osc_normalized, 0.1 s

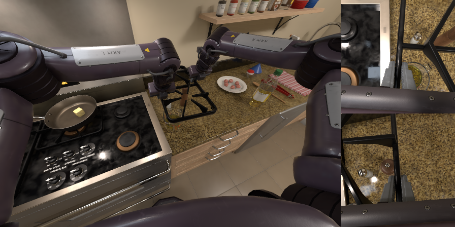R 710 -257 1148, 48 5 -88, 10 -100 0, 12. L 600 -47 1150, 49 5 -87, 10 -100 0, 12. Base. Head -10 49. Camera 140 -18 1544, 64 -11 -76, -17 -98 0

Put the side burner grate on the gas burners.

[0.000, 0.000, 0.000, 0.000, 0.000, 0.000, 1.00, 0.000, 0.000, 0.000, 0.000, 0.000, 0.000, 1.00, -0.032, 0.194, -0.026, 0.000, 0.000]
